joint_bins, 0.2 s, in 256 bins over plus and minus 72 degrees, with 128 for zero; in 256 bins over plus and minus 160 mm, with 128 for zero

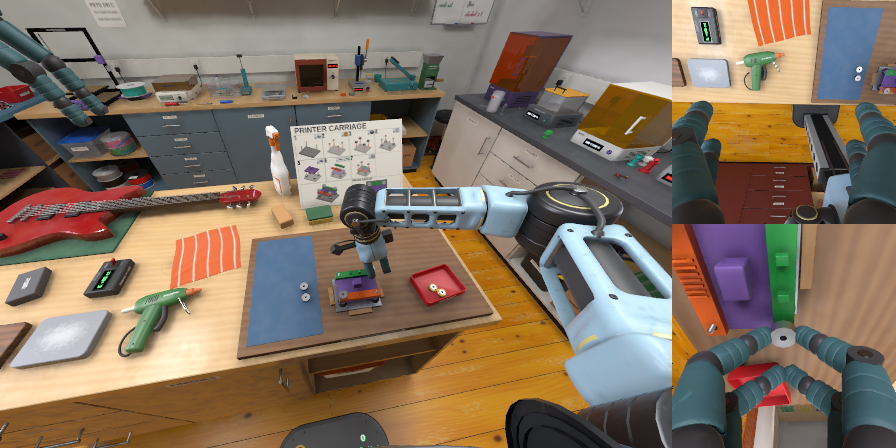R joints 87 37 -99 104 -101 96 -110, 447 -178 952, -1 -29 -96, 100 -4 0, 15, tips 18 -16 130, 19 15 131, -19 6 127, -19 -5 127. L joints 153 29 -139 59 -42 111 -75, 476 303 1351, 0 0 -100, 0 -100 0, 112, tips 19 66 131, 19 -66 131, -19 -66 131, -19 66 131. Torso joints 745. Base. Head -10 45. Camera 134 -14 1447, 69 -12 -71, -17 -98 0

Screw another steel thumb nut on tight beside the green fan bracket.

126 128 131 121 139 129 165 0 129 129 128 128 127 129 128 127 128 128 129 129 128 128 128 128 128 128 128 255 128 128 128 128 128 128 128 128 128 128 128 128 128 128 128 128 128 128
